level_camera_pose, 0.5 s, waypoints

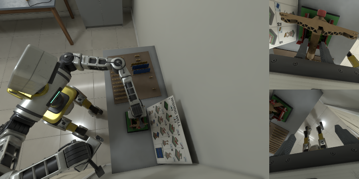R -156 674 -18, 0 100 0, -50 0 -86, 110. L 61 950 201, 9 100 1, -99 9 -13, 32. Base. Camera 1123, 4 92 40, 100 -4 0
R461669246500600500450500414110 L515738300509600501401509487032 B500500500

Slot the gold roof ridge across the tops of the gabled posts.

L513714300508600501401509486032
